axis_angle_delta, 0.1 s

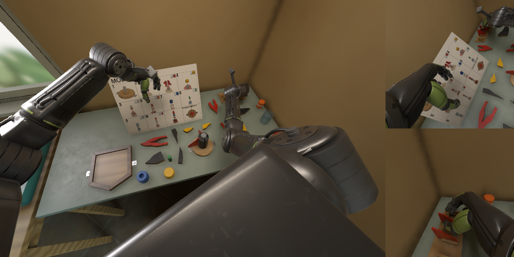R 511 -667 68, 63 -33 -70, -40 -91 7, 22, tips 15 28 124, 24 65 125, 7 65 125, -10 40 66, -21 39 59. L 536 -150 273, -1 0 -100, -62 78 0, 62, tips 15 -8 125, 24 -85 126, 7 -85 126, -10 -40 66, -22 -39 60. Base. Camera 83 -42 674, 46 -31 -83, -56 -83 0

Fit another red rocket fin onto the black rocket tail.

right position: 0.0 0.1 -2.1; rotation: -0.48 -0.85 0.22 0.1; gripper: 2.2; thumb: 0.0 0.0 0.0; index: 0.0 0.0 0.0; middle: -0.1 0.0 -0.1; ring: 0.0 0.0 0.0; little: 0.0 0.0 0.0
left position: 0.0 0.0 0.0; gripper: 6.2; thumb: 0.0 0.0 0.0; middle: 0.0 -0.1 0.0; ring: 0.0 0.0 0.0; little: 0.1 0.0 -0.1
